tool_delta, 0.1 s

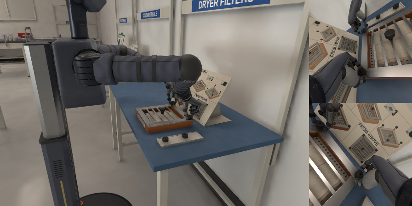R 195 471 1030, 0 100 0, 77 0 64, 12, tips 15 28 124, 15 66 125, 7 45 63, -10 43 56, -22 42 51. L 119 470 1247, 0 100 0, -70 0 72, 14, tips 16 -26 124, 16 -64 125, 7 -45 63, -10 -43 56, -22 -42 51. Base. Camera 1388, 0 36 93, 100 0 0

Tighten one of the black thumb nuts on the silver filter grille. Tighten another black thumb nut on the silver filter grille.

R501501499500500542488t503525492i504477492r500500500l500500500 L500501500500500542486t500483495i502516495m500500500r500500500l501501500
